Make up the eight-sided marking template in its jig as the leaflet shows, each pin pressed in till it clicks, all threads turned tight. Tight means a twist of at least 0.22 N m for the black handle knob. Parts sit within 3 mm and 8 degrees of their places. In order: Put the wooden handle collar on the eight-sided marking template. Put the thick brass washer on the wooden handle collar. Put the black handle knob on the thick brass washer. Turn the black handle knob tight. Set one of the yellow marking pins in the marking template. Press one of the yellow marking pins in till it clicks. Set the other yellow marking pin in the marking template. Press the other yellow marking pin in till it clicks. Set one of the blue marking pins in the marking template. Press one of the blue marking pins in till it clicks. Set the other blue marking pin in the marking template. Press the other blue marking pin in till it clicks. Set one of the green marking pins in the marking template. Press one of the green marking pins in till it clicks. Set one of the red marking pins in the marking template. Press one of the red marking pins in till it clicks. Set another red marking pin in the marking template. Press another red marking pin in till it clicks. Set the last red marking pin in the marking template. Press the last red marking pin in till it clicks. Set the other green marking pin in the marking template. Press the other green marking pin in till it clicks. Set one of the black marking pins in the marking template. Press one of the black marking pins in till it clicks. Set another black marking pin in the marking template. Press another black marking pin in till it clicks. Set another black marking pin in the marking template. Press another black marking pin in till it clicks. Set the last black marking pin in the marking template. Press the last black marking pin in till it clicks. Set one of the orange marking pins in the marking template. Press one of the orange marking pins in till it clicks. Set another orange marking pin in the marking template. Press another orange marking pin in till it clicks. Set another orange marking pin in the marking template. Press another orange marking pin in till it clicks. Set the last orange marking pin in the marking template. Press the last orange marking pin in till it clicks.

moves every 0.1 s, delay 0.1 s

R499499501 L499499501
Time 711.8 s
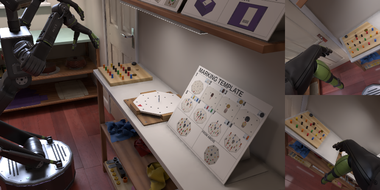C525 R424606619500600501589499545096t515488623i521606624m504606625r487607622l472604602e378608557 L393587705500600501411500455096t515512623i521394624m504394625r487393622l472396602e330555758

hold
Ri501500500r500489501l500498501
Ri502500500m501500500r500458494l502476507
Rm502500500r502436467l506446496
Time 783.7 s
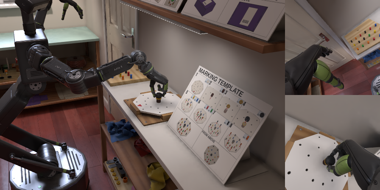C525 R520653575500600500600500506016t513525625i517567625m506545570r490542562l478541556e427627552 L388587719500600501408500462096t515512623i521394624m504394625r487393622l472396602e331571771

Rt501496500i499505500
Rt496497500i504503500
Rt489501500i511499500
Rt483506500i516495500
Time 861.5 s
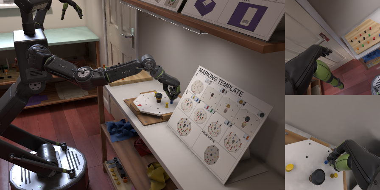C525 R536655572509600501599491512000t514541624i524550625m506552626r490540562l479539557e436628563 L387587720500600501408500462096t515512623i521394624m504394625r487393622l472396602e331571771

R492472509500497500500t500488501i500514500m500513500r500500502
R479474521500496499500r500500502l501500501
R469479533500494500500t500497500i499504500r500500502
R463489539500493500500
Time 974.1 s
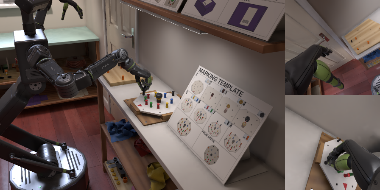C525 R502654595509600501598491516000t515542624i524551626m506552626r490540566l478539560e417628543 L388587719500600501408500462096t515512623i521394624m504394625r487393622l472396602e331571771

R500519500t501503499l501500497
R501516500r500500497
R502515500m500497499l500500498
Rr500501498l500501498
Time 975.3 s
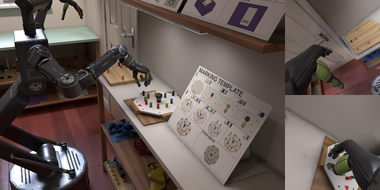C525 R499650603508600502598491520020t515529624i524564625m506565625r490540566l479538559e420630546 L388587719500600501408500462096t515512623i521394624m504394625r487393622l472396602e331571771

R481498554500490500500
R482500555500489500500
R481500555500488500500
R481500555500488500500e519508528
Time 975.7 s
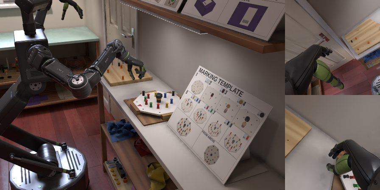C525 R491649626508600503594492534022t515528624i524565625m506565625r490540566l478539560e429634555 L388587720500600501408500462096t515512623i521394624m504394625r487393622l472396602e331571771

R480501554500487500500e518507530
R481500554500487500500e518506533
R481500554500487500500
R481500554500486500500
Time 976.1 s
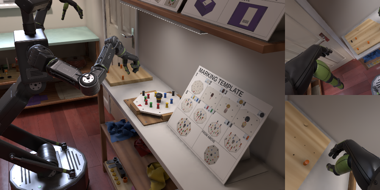C525 R483650650507600504585492551022t515528624i524565625m506565625r490540566l478539560e437638569 L388587720500600501408500462096t515512623i521394624m504394625r487393622l472396602e331571771

R481501554501486500500
R481501554501487500500
R481500554500487500500
R481500554500487500500
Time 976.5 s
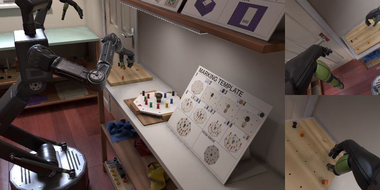C525 R476651674506600505573492567022t515528624i524565625m506565625r490540566l478539560e443640586 L388587720500600501408500462096t515512623i521394624m504394625r487393622l472396602e331571771

R480501553501488500500
R480501553501489500500
R481501553500490499500e501496543
R482502551500491499500e499495541
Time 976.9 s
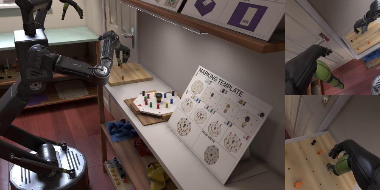C525 R467652697505600506560493579022t515528624i524565625m506565625r490540566l478539560e445640605 L388587720500600501408500462096t515512623i521394624m504394625r487393622l472396602e331571771

R483505547501493500500e496498538
R486508537501495500500
R491510522
R496509509501499500500
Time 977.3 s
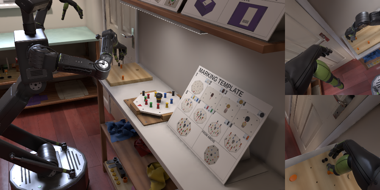C525 R461655716504600506552493585022t515528624i524565625m506565625r490540566l478539560e444639621 L388587720500600501408500462096t515512623i521394624m504394625r487393622l472396602e331571771

hold
R500500499
hold
hold
hold
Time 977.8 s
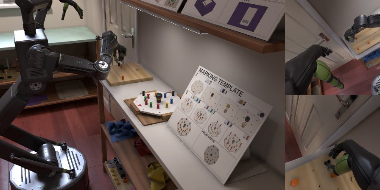C525 R461657718504600507552492585022t515528624i524565625m506565625r490540566l478539560e443640623 L388587720500600501408500462096t515512623i521394624m504394625r487393622l472396602e331571771

hold
R500499497
R500499496
hold
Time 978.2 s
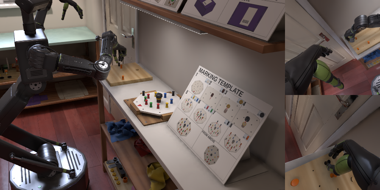C525 R461657717504600507552492585022t515528624i524565625m506565625r490540566l478539560e443640623 L388587720500600501408500462096t515512623i521394624m504394625r487393622l472396602e331571771

hold
hold
R499505499t500505500i500496500m500495500
R499511498
R499512498t500505500i500496500m500495500
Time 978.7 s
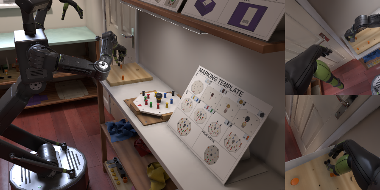C525 R461658717504600507552492585020t515529624i524564625m506565625r490540566l478539560e443641623 L388587720500600501408500462096t515512623i521394624m504394625r487393622l472396602e331571771

R499509499t500504500i500495500m500495500
Rt500504500m500495500
Rt500504500i500495500m500495500
Rt499500500i500495500m500497500
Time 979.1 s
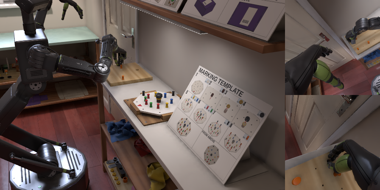C525 R461662717504600507552492585008t515535624i524559625m507558625r490540566l478539560e442643622 L388587720500600501408500462096t515512623i521394624m504394625r487393622l472396602e331571771

Rt500501500i500498500m500499500
Rt500507498i499498499m500497498l500500499
Rt501513496i499497498m499495497r500500497l501501498
R500498498t501512496l501501497
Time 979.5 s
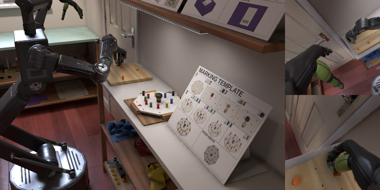C525 R461662717504600507552492585007t515535625i524556626m507556626r490540566l478539559e442643622 L388587720500600501408500462096t515512623i521394624m504394625r487393622l472396602e331571771

R500489498i499495498r500500497
R500478498m500495498r500500497l500500498
R501472494500501500500r500500497l500500498
R504472486500502500500r500500497l500500498
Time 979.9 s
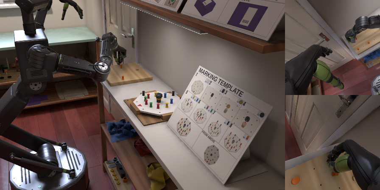C525 R461658717504600507552492585004t515537624i524557625m506556625r490540562l479540556e443641622 L388587720500600501408500462096t515512623i521394624m504394625r487393622l472396602e331571771

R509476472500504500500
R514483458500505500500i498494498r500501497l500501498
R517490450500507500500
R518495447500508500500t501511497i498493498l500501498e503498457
